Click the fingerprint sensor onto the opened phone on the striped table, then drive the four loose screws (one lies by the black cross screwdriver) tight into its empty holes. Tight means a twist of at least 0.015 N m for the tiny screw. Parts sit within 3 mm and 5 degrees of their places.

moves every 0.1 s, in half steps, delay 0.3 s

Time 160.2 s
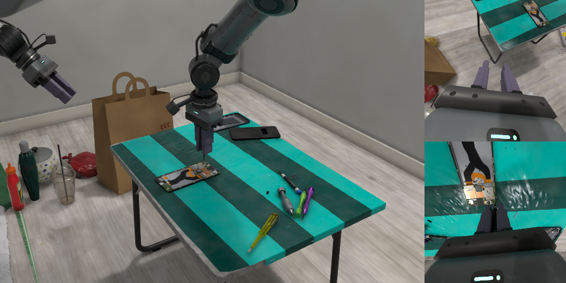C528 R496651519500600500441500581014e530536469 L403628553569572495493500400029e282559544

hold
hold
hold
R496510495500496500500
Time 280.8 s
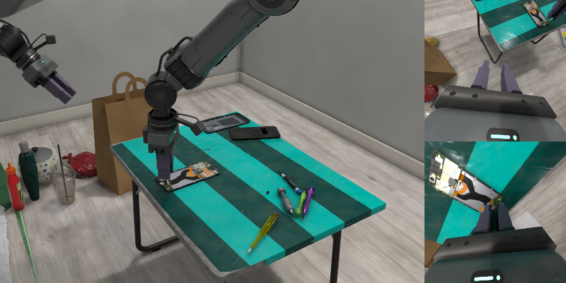C528 R474651490500600501493501400018e529533460 L403628553569572495493500400029e282559544

R499510498498388501500
R499510498498388501500
R499510498500388500500
R499510498500388500500
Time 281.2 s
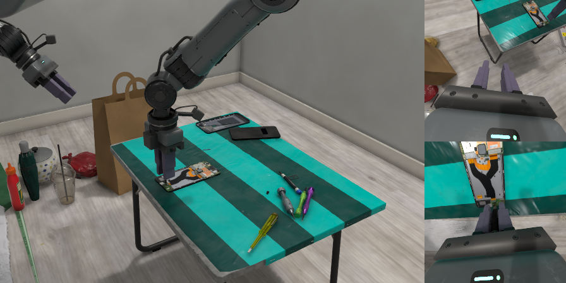C528 R474651490500600500570500429018e530533462 L403628553569572495493500400029e282559544

R499510498500388500500
R499510498500386500500
R501510498500386500500
R501510498500400500500
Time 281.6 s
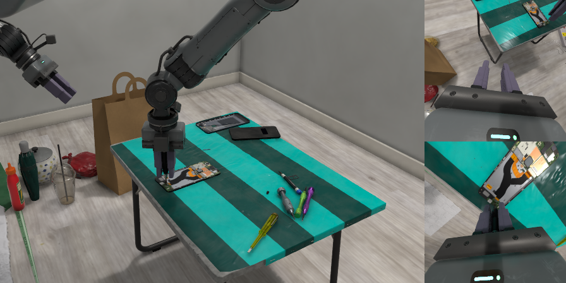C528 R474651490500600500600500506018e530533464 L403628553569572495493500400029e282559544

R499510498500424500500
R499510498500452500500
R499510498500478500500
hold
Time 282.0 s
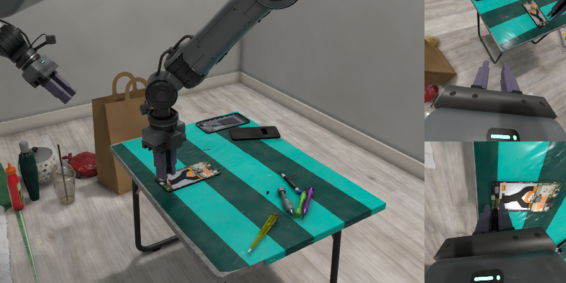C528 R474651490500600500563500577018e531532465 L403628553569572495493500400029e282559544

hold
hold
hold
R498510501500500500482
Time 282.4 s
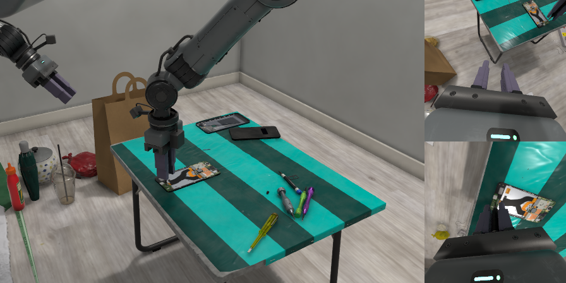C528 R474651490500600500545500589018e531532466 L403628553569572495493500400029e282559544

hold
hold
R499510498
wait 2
R499512498500514500500
R499512498500536500500
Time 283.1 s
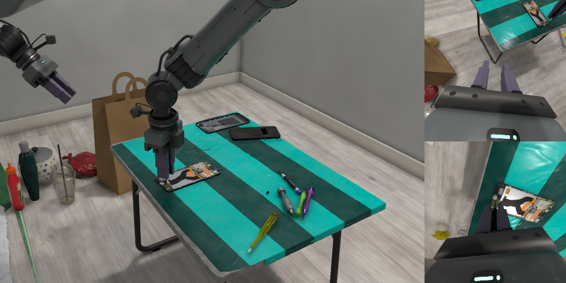C528 R474651490500600500545500589014e531532466 L403628553569572495493500400029e282559544

R500516500498564501500
R498518501498592499500
R498522499499608498500
R499524498502612499500e489520478
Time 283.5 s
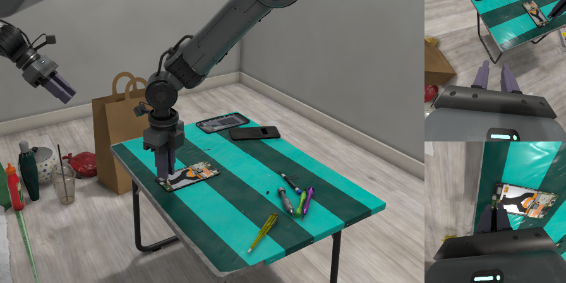C528 R474651490500600501561500579013e531532465 L403628553569572495493500400029e282559544

R500528500500612500500
R500530500500614500500
R500530500499614498500
R500530500499614498500
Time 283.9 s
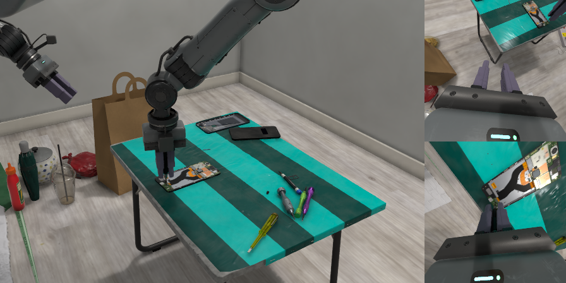C528 R474651490500600500599500511013e530533464 L403628553569572495493500400029e282559544

R500530500499612498500
R500530500500614500500
R499530498500614500500
R499530498499614498500
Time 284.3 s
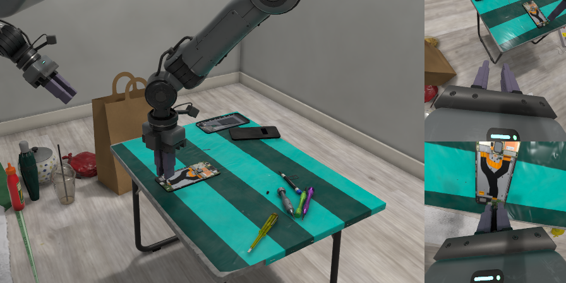C528 R474651490500600500574500433013e529534462 L403628553569572495493500400029e282559544

R499530498499612498500
R501530498500614500500e479528465
R501530498500614500500e479528458
R501530498500614500500
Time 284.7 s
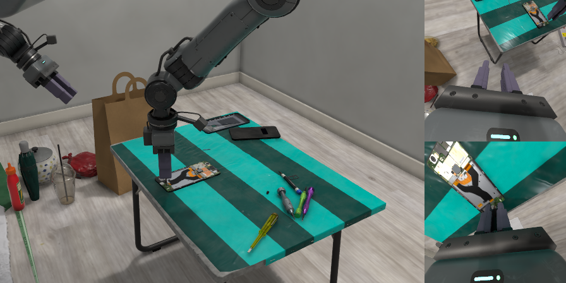C528 R474651490500600500498500400013e529534459 L403628553570572495493500400029e282559544

R499530498498614501500
R499530498498614501500
R499530498499614498500
R499530498499612498500
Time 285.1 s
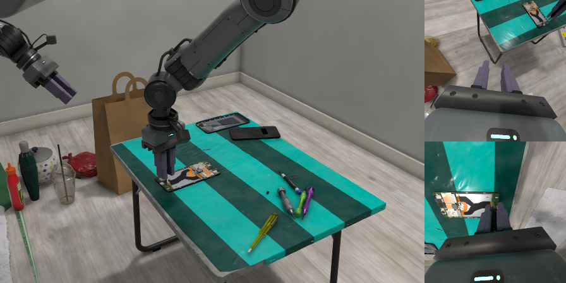C528 R474651490500600500423500436013e527536454 L403628553569572495493500400029e282559544

R499530498500614500500
R499530498500614500500
R499530498500614500500
R499530498500614500500
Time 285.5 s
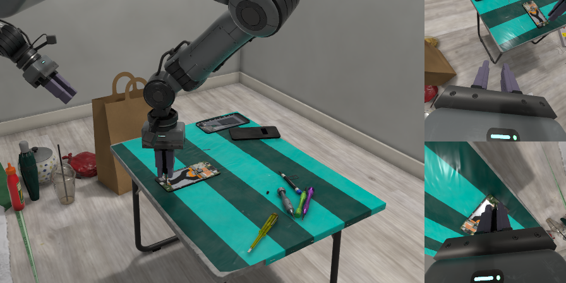C528 R474651490500600500401500516013e522539446 L403628553569572495493500400029e282559544

R499530496500600500500
R499530496500578500500
R499530496500552500500
hold
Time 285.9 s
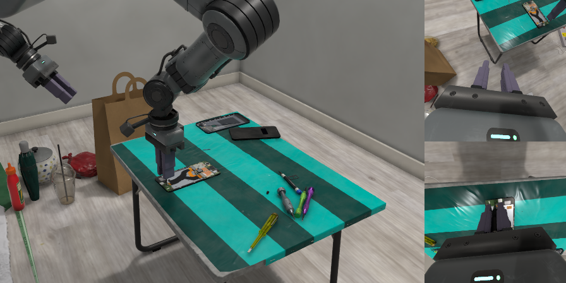C528 R474652490500600500446500584013e512545433 L403628553569572495493500400029e282559544

R499524498498506499500
R499516498
R499506496
R499496496
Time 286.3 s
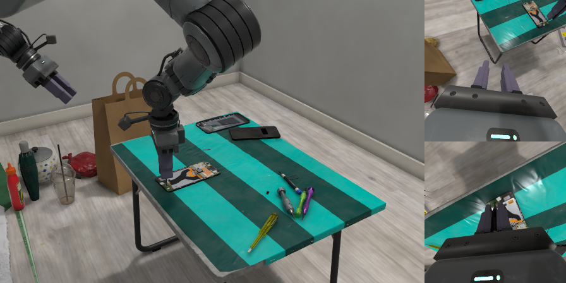C528 R474651490500600501473499596013e505548426 L403628553569572495493500400029e282559544

R499492496
hold
R501498502
hold
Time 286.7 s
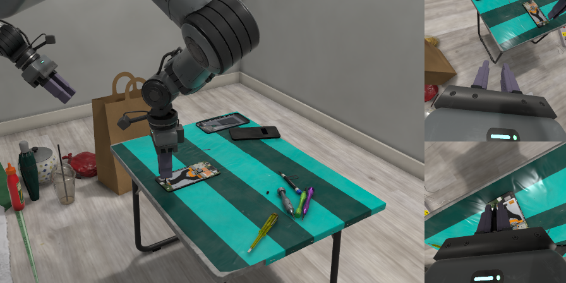C528 R474651490500600500474500597013e505548426 L402628553569572495493500400029e282559544

hold
hold
hold
hold
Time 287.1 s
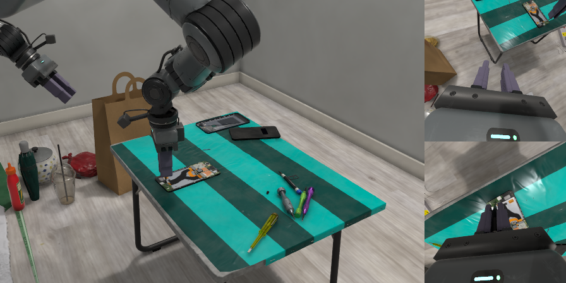C528 R474650490500600500474500597013e505548426 L402628553569572495493500400029e282559544

R501494502
R499486502500498500500
R495478506501488502500
R491476511502474506500
R480476523503454510500
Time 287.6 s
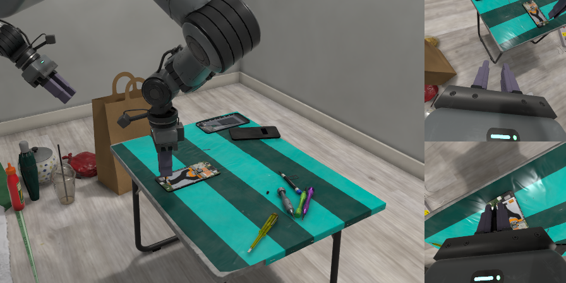C528 R474650490500600500474500597013e505548426 L402628553569572495493500400029e282559544

R473480533504436511500
R465488542506420513500
R460492546511410515500
R460492546514408517500
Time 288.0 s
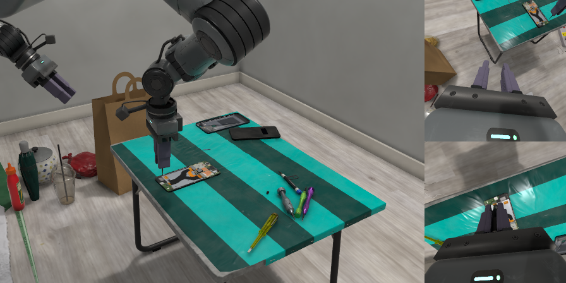C528 R471644492496600501455497589013e510546430 L402628553569572495493500400029e282559544

R459492544515408516500
R460494546520408517500
R460494548524408516500
R460492548526410515500
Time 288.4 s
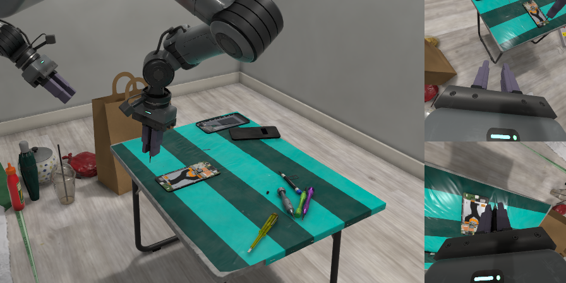C528 R463642502484599502411485542013e516549443 L402628553569572495493500400029e282559544

R460492546530410516500
R460492546532412515500
R460492546536412514500
R460492546538414515500
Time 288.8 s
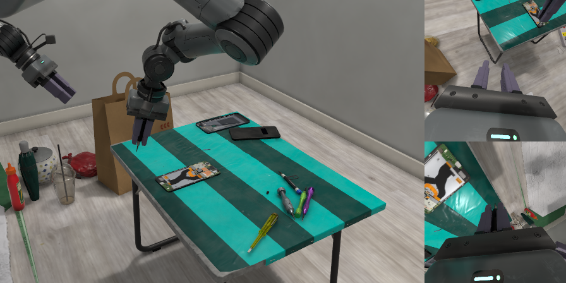C528 R454640513471596502408473471013e518554454 L402628553569572495493500400029e282559544

R460490546542414514500
R460490546546416513500
R460490546548418513500
R460492546550420514500
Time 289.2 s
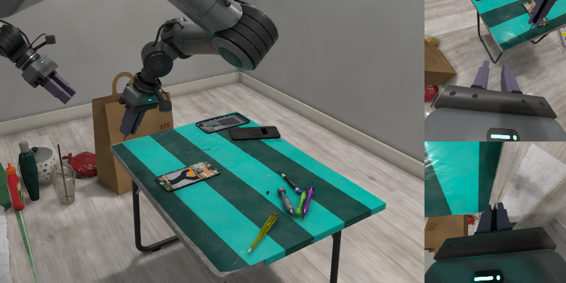C528 R445639523458591503452481414013e517560462 L402628553569572495493500400029e282559544

R460492546552420513500 L498500501
R462490545554422513500
R462490547559424513500
R462490547560428513500
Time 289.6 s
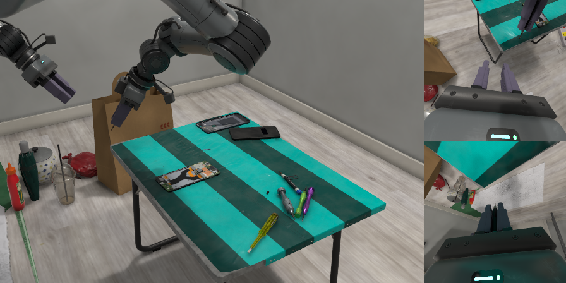C528 R436636533446584505514514402013e514565471 L402628553569572495493500400029e282559544

R462490545562430512500e479520534
R462494539558438512500
R462500533549450510500
R468506525535466506500 L500502500
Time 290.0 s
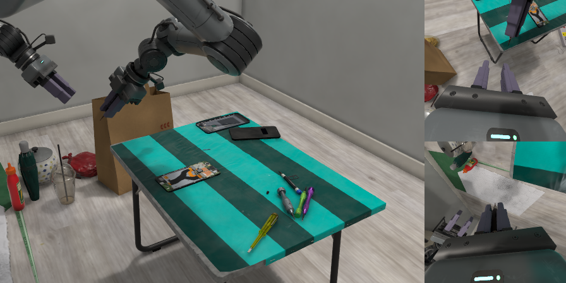C528 R427634544435576505559554440013e511569479 L402628553569572495493500400029e282559544

R476510516522480504500 L504504499
R483510507511490503500 L510510497
R492508500 L516518497
R496504499 L527526498
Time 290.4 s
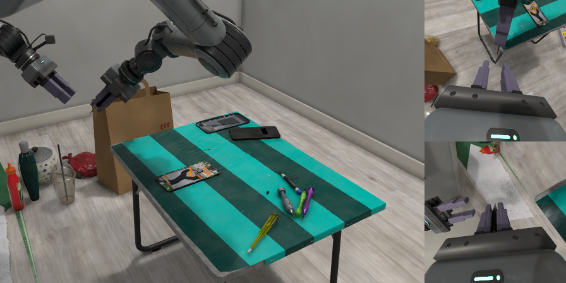C528 R419634551428569505569572489013e507572486 L402628553569572495493500400029e282559544

L531530499
L531530499
R502500499 L527528498500500500496
L522522497
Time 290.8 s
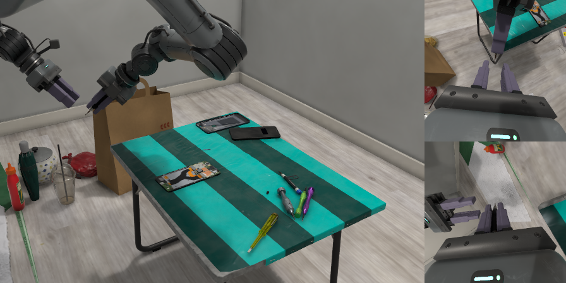C528 R416636552427568505568573496013e505574487 L406632553569572495493500400029e286562544

L516518499500500500495
L510512499
L504506499500500500476
hold
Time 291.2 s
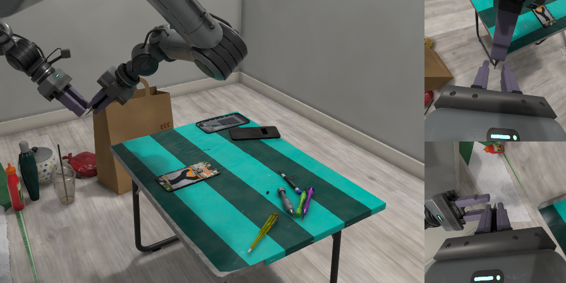C528 R416636552427568505568573496013e505574487 L412638552569572495493500400029e292566545

hold
hold
hold
hold
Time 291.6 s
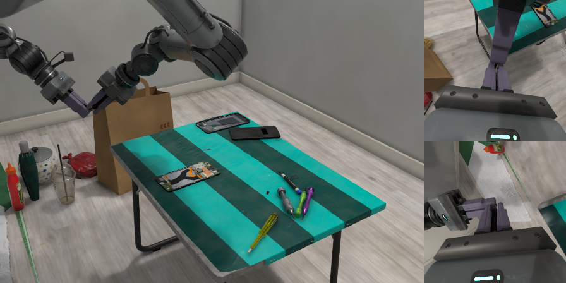C528 R416636552427568505568573496013e505574487 L413640552569572495493500400006e294567545

B498498497
B494492487
B488484473
B481476459
B475469447
L512502490 B471464438
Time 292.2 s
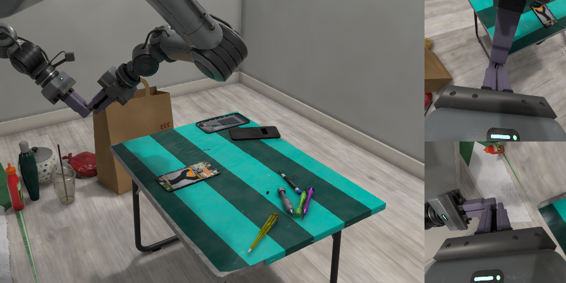C528 R418636551427568507568573495013e506574484 L415639551569572494491500400006e296567545

B468461432
B466460429
B466460429
B467461432
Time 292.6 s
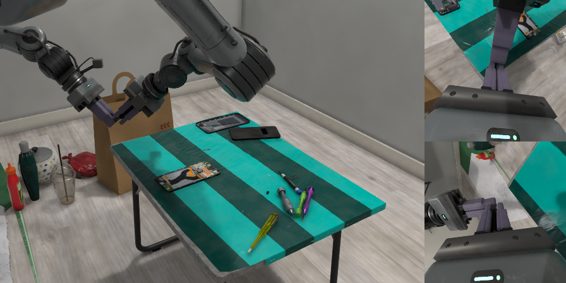C528 R442636533429568518566573484013e518574453 L439640534567572483476500403006e320567546

B470464437
B475469445
B480476456
B486483469
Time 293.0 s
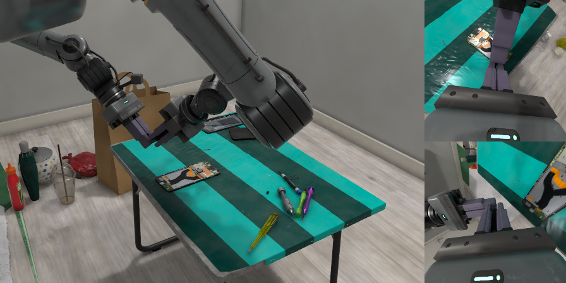C528 R469636502435568533561573470013e526574408 L466640503562572468455500411006e353567542

B493490483
hold
hold
hold
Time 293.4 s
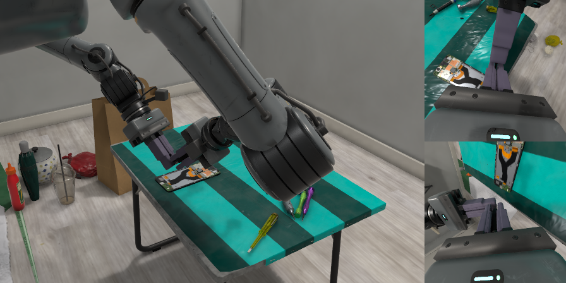C528 R482636478440568542556573461013e525574378 L480640480557572460443499418006e373567535

hold
hold
hold
hold
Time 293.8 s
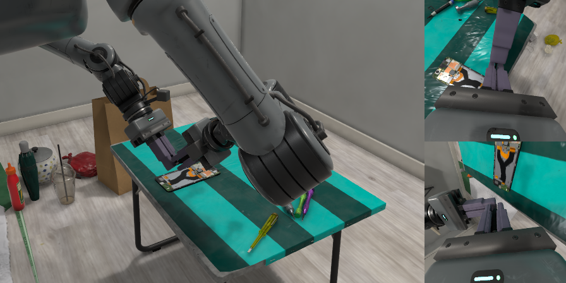C528 R483636479440568542556573461013e525574377 L480639481557572460442500418006e374567535

hold
hold
hold
R499500498500500500517
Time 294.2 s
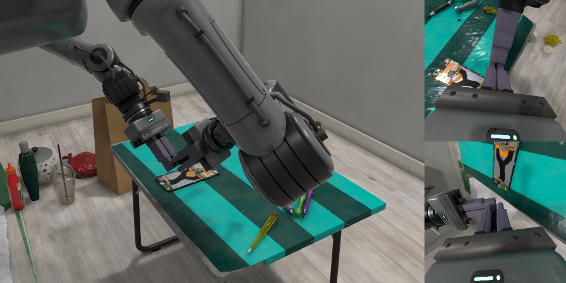C528 R483636478440568542556573461013e525574376 L480640479557572460442500418006e374567535

hold
R500500500 L500500500
hold
hold
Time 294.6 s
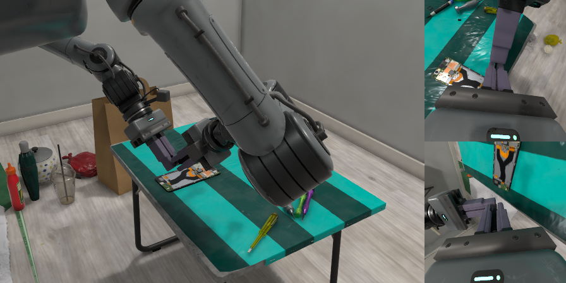C528 R483636478440568542556573461013e525574376 L480640480557572460442500418006e374567535

hold
R504498499
R507492496
R517480488
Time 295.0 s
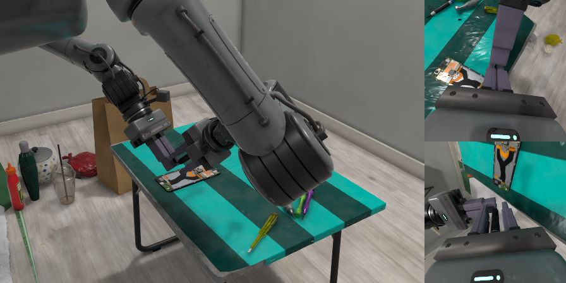C528 R483636478440568542556573461030e525574376 L480640480557572460442500418006e374567535

R529468479
R539458471
R546450467
R554450465 L500504500503502503500
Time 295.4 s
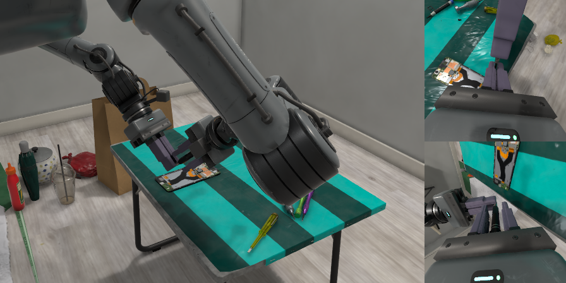C528 R485633476440568542556573461030e526572375 L480640480557572460442500418006e374567535

R560458463 L499510498513508509500
R568470462 L502518493523514514500
R578484461 L501526489532522524500
R582492460 L500534487538530530500
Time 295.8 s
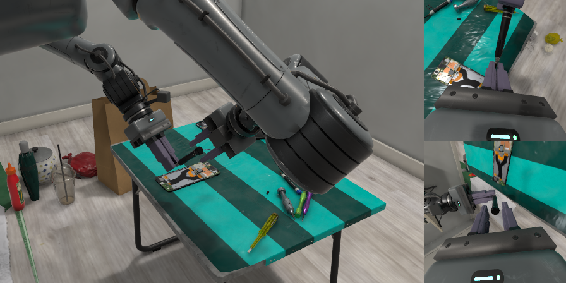C528 R496622469441568542556573461030e533563368 L480640479555574461441501419006e375567535

R575496465 L501536491542534535500
R558500472 L500536492541534538500
R538502482 L498534492536534537500
R520500490 L496532493528528531500
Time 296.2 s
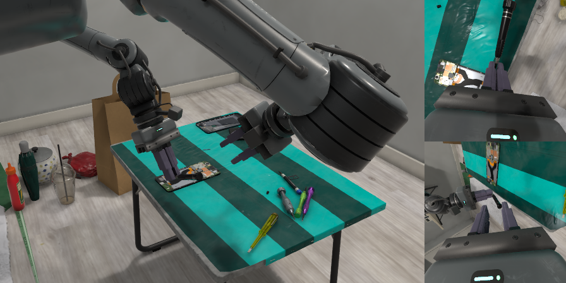C528 R513619460440568542556573461030e538552362 L480647477533590473426507433006e391565534

R507500496 L496530495519518521500
L496528499510510512500
L496524501504504505500
L498518501
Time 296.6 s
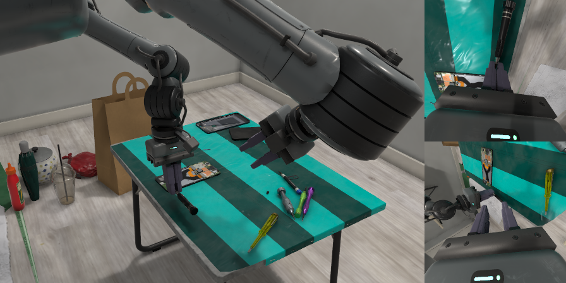C528 R521619456440568542556573461030e539548360 L480654475506600493412502453006e418561524

R499500502 L500512500
hold
L499502498
L499502498500500500510
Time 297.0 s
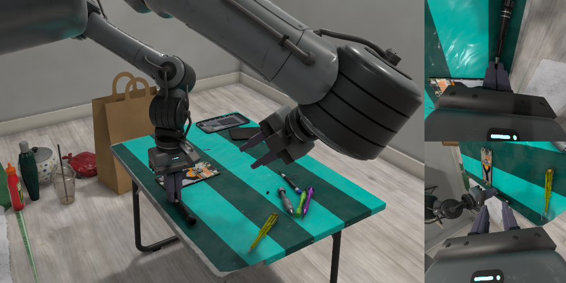C528 R521619456440568542556573461030e539548360 L479659476502600496410500456006e423562519

L499502498500500500507
hold
hold
hold
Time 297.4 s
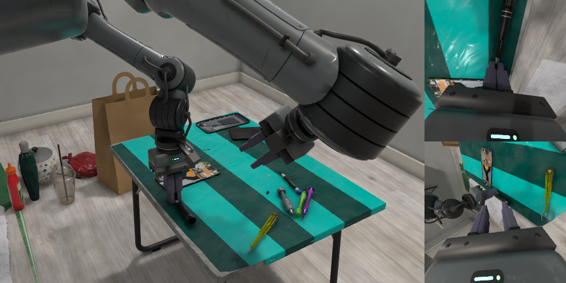C528 R521619456440568542556573461030e539548360 L480659476502600496410500456006e422562519

hold
hold
hold
L500496500
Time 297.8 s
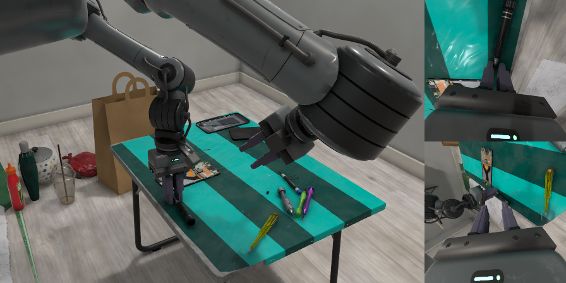C528 R521619456440568542556573461030e539548360 L479660475502600496410500456013e422562518

L500492500500500500506
L501486502
L499478502499498498515
L493468511498492494500
L484464522496484489522
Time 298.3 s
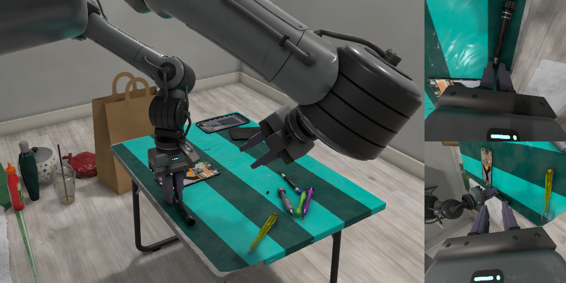C528 R521619456440568542556573461030e539548360 L479659475502600496410500456013e422562519

L467462537492470481500
L455462550488458474505
L447462558484452467500
L444460563479448465505
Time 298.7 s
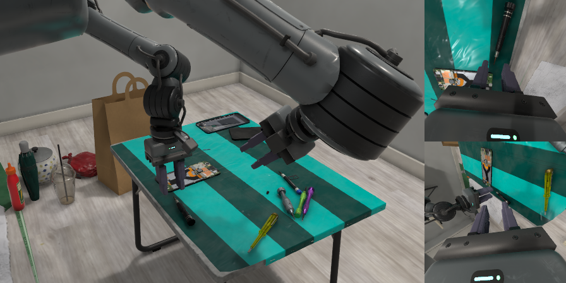C528 R521619456440568542556573461030e539548360 L478652478507600495413504450035e417561525

L441460566472446465500
L442460564470448465503
L449462559472454469500
L457468551475462472500
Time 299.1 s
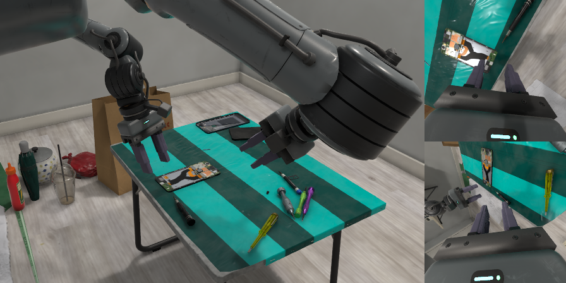C528 R521619456440568542556573461030e539548360 L467643490532594490439513422045e384560540

L472476538481474479500
L482486524488484487500
L495494512494492494500
hold
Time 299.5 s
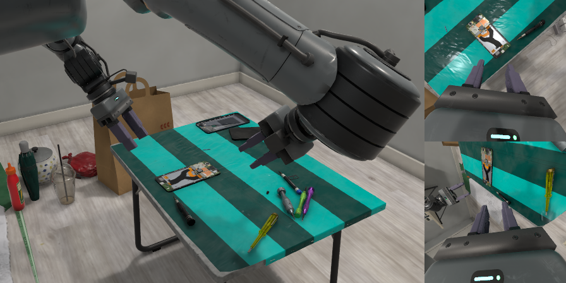C528 R520619456440568542556573461030e539548360 L456635503557581487472504404048e349553541

hold
L500500500
hold
hold
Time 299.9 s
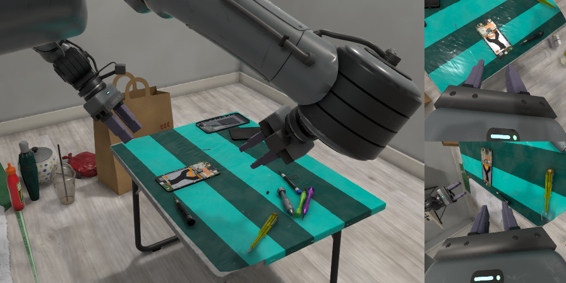C528 R521619456440568542556573461030e539548360 L453633506563577487479500402048e343550539

hold
hold
hold
hold
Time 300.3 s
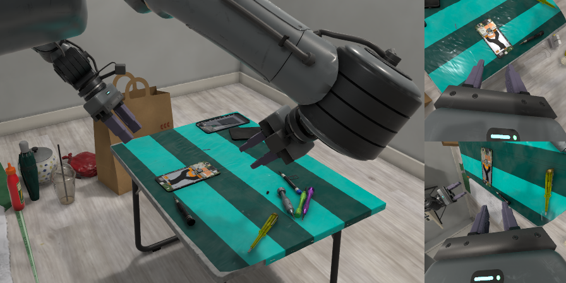C528 R521619456440568542556573461030e539548360 L453633506563577487479500402048e343550539

hold
hold
hold
